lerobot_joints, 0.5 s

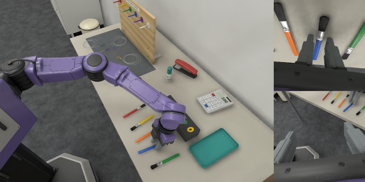R joints 121 68 67 116 139 63 -80, 432 -101 257, -6 87 -48, 100 4 -5, 94. L joints 90 30 76 52 78 106 25, 609 238 23, -21 -16 -96, 62 -79 -1, 25. Torso joints 675. Camera 657 -79 752, -22 60 -77, 96 29 -5
{"right_j1.pos": 120.8, "right_j2.pos": 67.6, "right_j3.pos": 66.9, "right_j4.pos": 116.1, "right_j5.pos": 138.8, "right_j6.pos": 63.4, "right_j7.pos": -80.0, "right_grip.pos": 100, "left_j1.pos": 89.9, "left_j2.pos": 29.7, "left_j3.pos": 76.1, "left_j4.pos": 52.0, "left_j5.pos": 78.4, "left_j6.pos": 105.5, "left_j7.pos": 24.9, "left_grip.pos": 26, "t1.pos": 675.1}

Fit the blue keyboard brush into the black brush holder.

{"right_j1.pos": 120.8, "right_j2.pos": 67.6, "right_j3.pos": 66.9, "right_j4.pos": 116.0, "right_j5.pos": 138.8, "right_j6.pos": 63.5, "right_j7.pos": -80.0, "right_grip.pos": 100, "left_j1.pos": 88.8, "left_j2.pos": 29.9, "left_j3.pos": 76.5, "left_j4.pos": 52.3, "left_j5.pos": 78.4, "left_j6.pos": 103.6, "left_j7.pos": 25.7, "left_grip.pos": 26, "t1.pos": 675.1}
